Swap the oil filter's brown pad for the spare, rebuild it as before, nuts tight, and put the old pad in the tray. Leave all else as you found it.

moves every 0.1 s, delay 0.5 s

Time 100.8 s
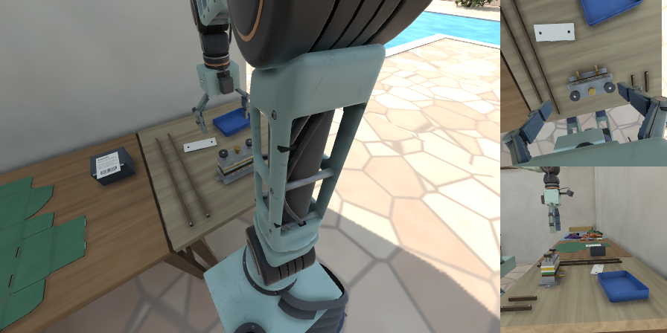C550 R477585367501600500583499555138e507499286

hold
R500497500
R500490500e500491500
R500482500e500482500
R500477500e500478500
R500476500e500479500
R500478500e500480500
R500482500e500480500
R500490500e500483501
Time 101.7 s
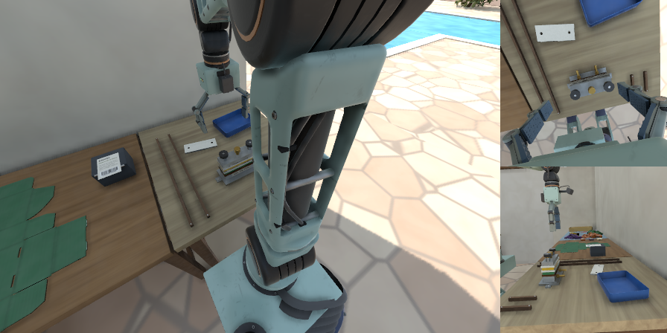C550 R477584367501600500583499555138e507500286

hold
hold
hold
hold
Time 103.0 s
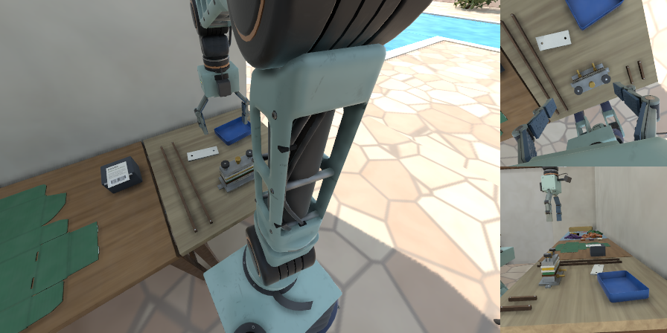C550 R477587366501600500594499535119e507499286

R499513495500553500500
R498513495500552500500
R498514495500552500500
R499514495500551500500
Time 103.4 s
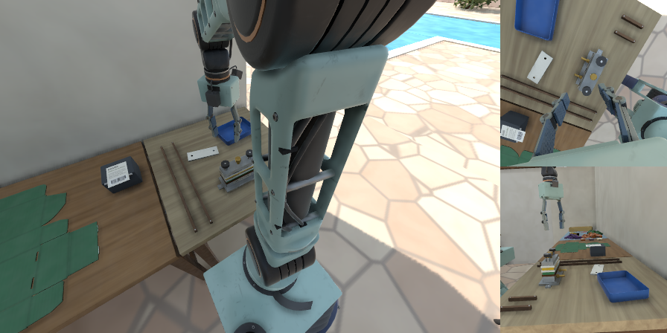C550 R476592364500600500595500470070e507499285

R499514495500552500500
R499513495500550500500
R499511496500543500500
R499508497500532500500
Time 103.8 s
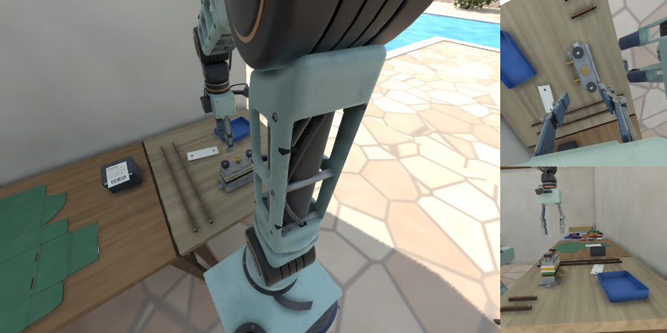C550 R475599362500600500536500407069e506499285

R500504499500518500500
R500501500
hold
R500500500500500500500
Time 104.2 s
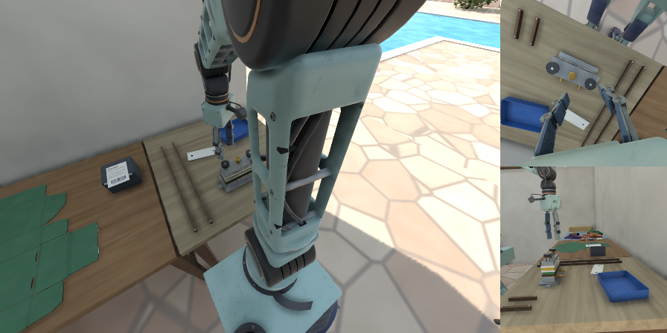C550 R475605360500600500460500408069e506499285

hold
hold
hold
R498505494500500500477
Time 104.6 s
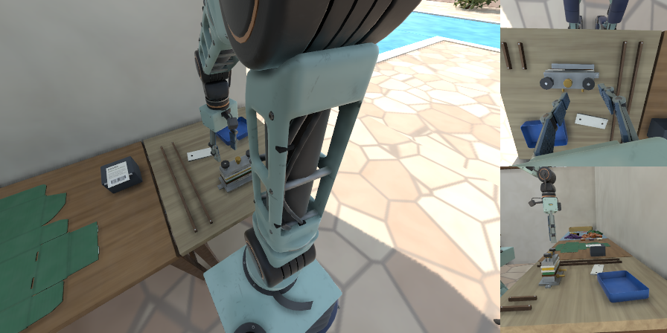C550 R475607359500600500435500424069e506499286

R496512489
R496518491
R498523495
R499522498
R500516499
R500508499
hold
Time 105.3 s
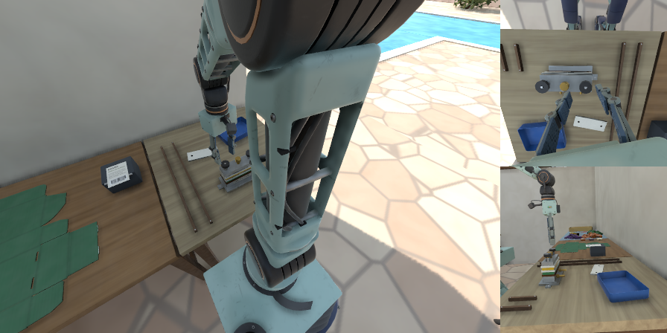C550 R474611356500600500435500424050e506499285

hold
hold
hold
R500500500500500500479
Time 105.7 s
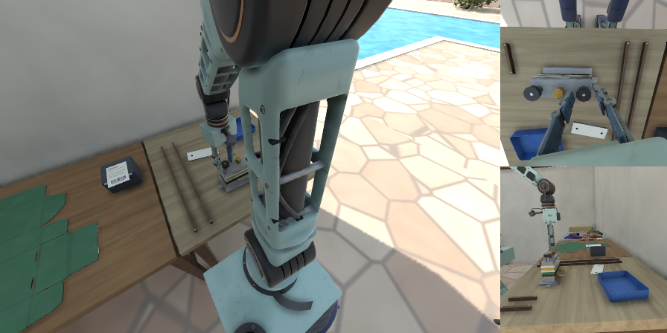C550 R473619355500600500435500424046e504500289

hold
hold
hold
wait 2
R500500500500497500492
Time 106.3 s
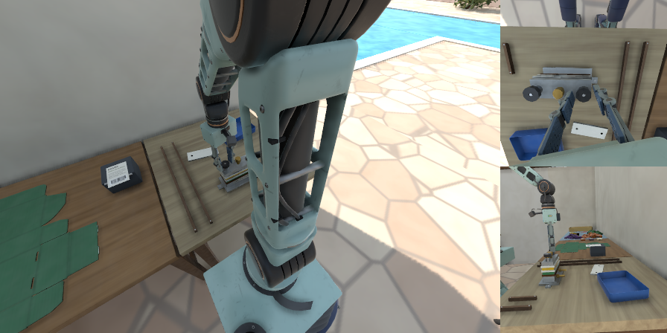C550 R473619355500600500435500424042e504500289

R500500500500491500500
R500500500500486500500
R500500500500483500500
R500500500500480500504
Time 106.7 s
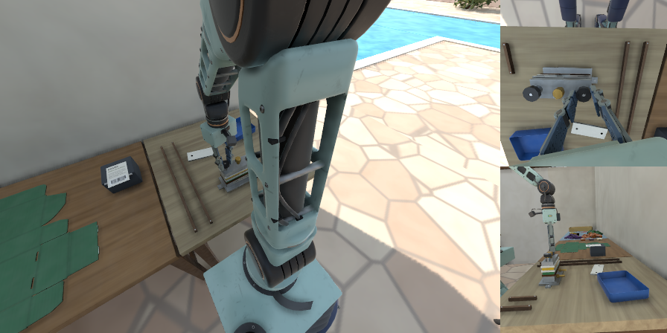C550 R473619355500600500435500424032e504500289

R500500500500476500500
R500500500500466500500
R500500500500453501500
R500500500500444501500
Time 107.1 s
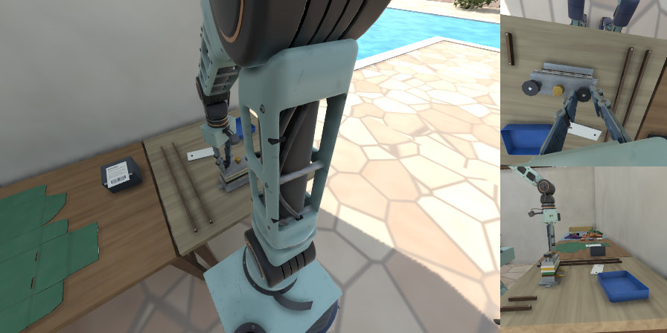C550 R473619355500600500447500415031e504500289

R500500500500441500500
R500500500500441500500
R500500500500441500500
R500500499500442500500
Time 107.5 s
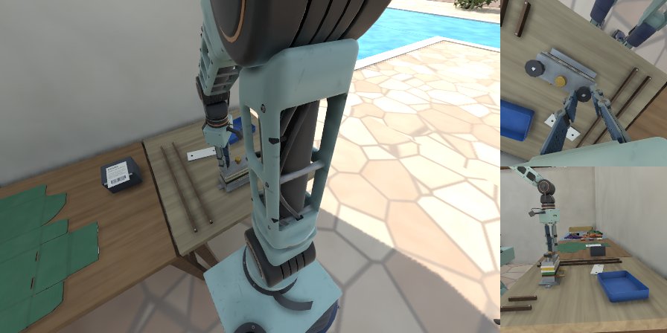C550 R473619355500600500480500402031e504500289

R500500499500440500500
R500500499500441501500
R500500499500440501500
R501500499500442501500
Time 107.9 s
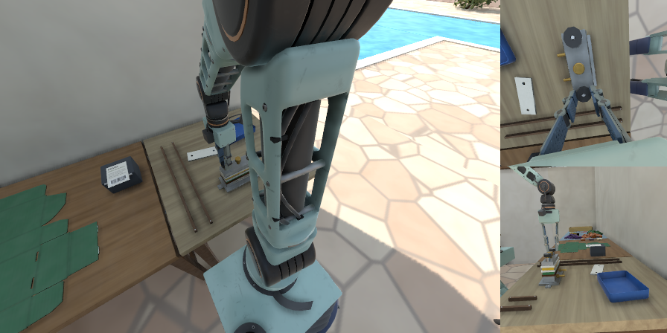C550 R473619355500600500570500429031e504500289

R501500499500442501500
R501500499500442501500
R501500499500440501500
R501500499500440501500
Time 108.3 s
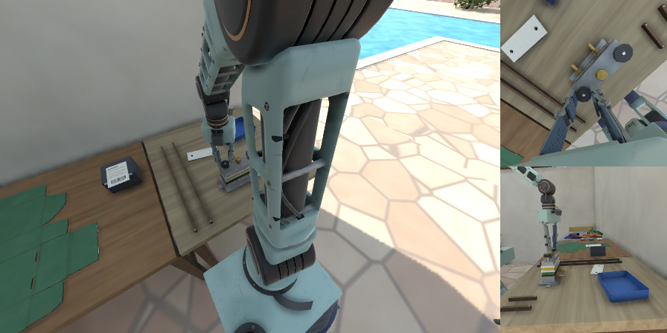C550 R473619355500600500599500511031e505500290

R501500499500441501500
R501500500500441500500
R501500500500440500500
R501500500500441500500
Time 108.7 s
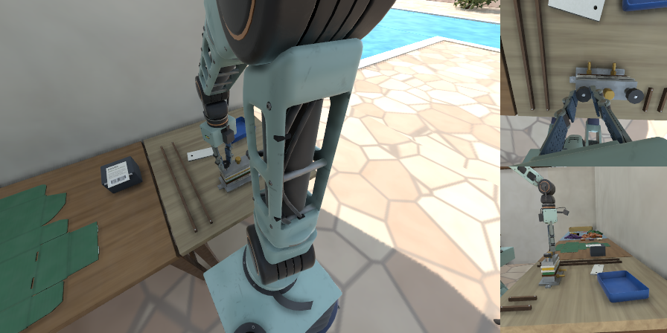C550 R473619355500600500554500584031e505500290

R501500500500441500500
R501500500500441500500
R501500500500441501500
R501500500500455501500
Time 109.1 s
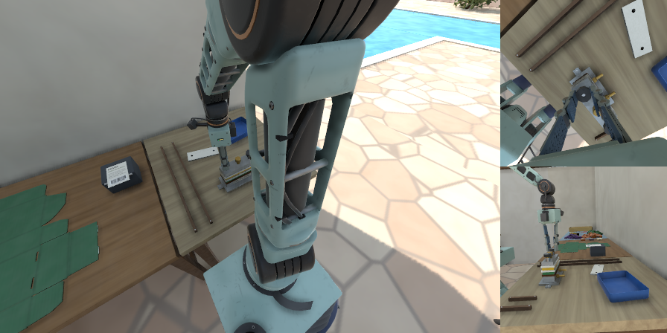C550 R473619355500600500469500595031e505500290

R501500500501479500500
R501500500501495500500
hold
hold
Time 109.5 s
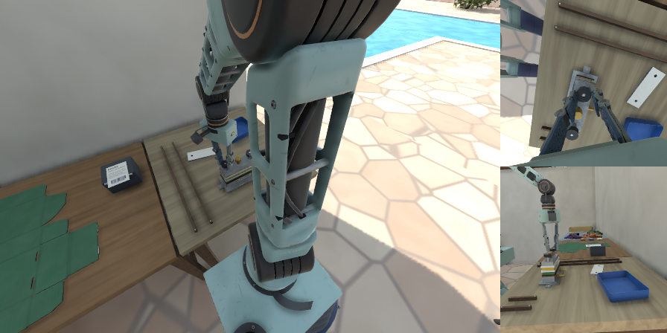C550 R473619355500600500406500534031e506500290

R501500500500504500512
R501500500500510500500
R500500500500529500500
R499500500500548500500
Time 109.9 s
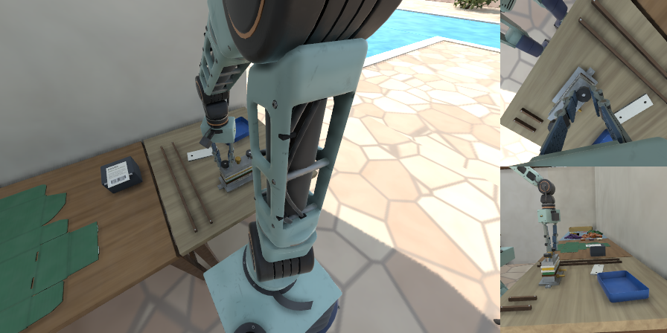C550 R473619355500600500400500504031e506500290

R499500500500557500500
R500500501500559500500
R500500500500559500500
R500500500500558500500
